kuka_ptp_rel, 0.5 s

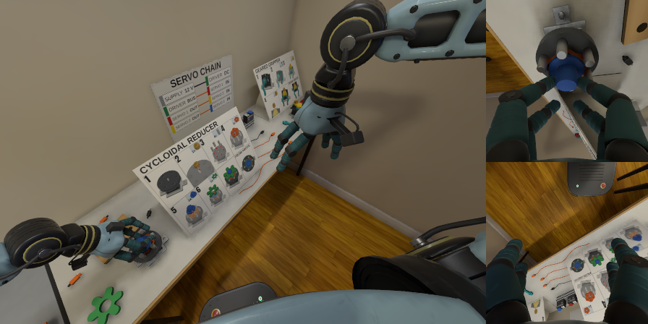R joints -5 135 27 127 -44 77 135, 344 -224 350, 0 0 -100, 0 100 0, 112, tips 19 -66 131, 19 66 131, -19 66 131, -19 -66 131. L joints 68 89 -94 134 -98 46 66, 355 221 107, 19 -43 -88, 91 40 0, 25, tips 19 20 131, 19 -21 131, -19 -17 131, -19 17 131. Torso joints 732. Base. Camera 127 -20 629, 63 -17 -76, -26 -96 0

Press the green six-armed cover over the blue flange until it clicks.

R: PTP_REL {A1 0.07, A2 -0.04, A3 -0.01, A4 0.07, A5 0.00, A6 0.01, A7 0.03}
L: PTP_REL {A1 1.82, A2 3.69, A3 2.53, A4 2.20, A5 4.89, A6 5.60, A7 -4.74}
L: GRIP(65.9)
L: SET_thumb({thumb_x 0.0, thumb_y 22.1, thumb_z 0.1})
L: SET_index({index_x 0.0, index_y -19.0, index_z 0.3})
L: SET_middle({middle_x 0.0, middle_y -23.7, middle_z 1.1})
L: SET_ring({ring_x 0.0, ring_y 24.5, ring_z 0.7})
